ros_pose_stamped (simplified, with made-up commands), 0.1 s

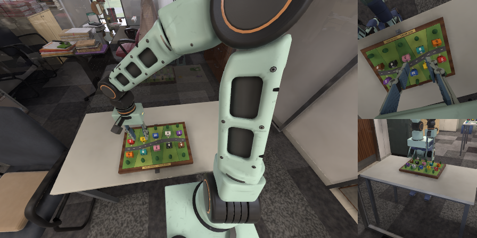R 323 269 918, 1 0 -100, 7 100 0, 46. Base. Camera -4 126 1413, 63 -8 -77, -12 -99 0
pose: {position: {x: 0.3233, y: 0.2694, z: 0.9176}, orientation: {x: 0.035, y: 0.999, z: -0.001, w: 0.003}}
gripper: {position: 0.0460}
base: {forward: 0.0000, left: 0.0000, turn_left: 0.000}

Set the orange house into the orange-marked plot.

pose: {position: {x: 0.3311, y: 0.2140, z: 0.9333}, orientation: {x: 0.031, y: 1.000, z: -0.005, w: -0.001}}
base: {forward: 0.0000, left: 0.0002, turn_left: 0.000}
